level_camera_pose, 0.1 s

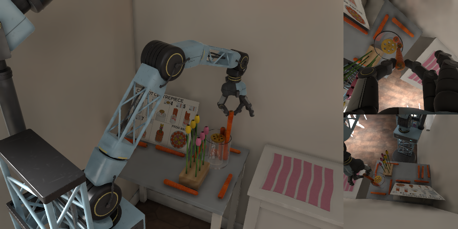R 308 746 1286, 5 100 6, 99 -6 12, 16, tips 0 -21 175, 30 95 176, 0 18 178, -30 95 177. Base. Camera 1806, 1 51 86, 100 -2 0
R577686572505600506599494512016t500500500i500500500m500500500r500500500 B500500500

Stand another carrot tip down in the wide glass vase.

R577697572505600506599494512002t500512495i500501500m500481492
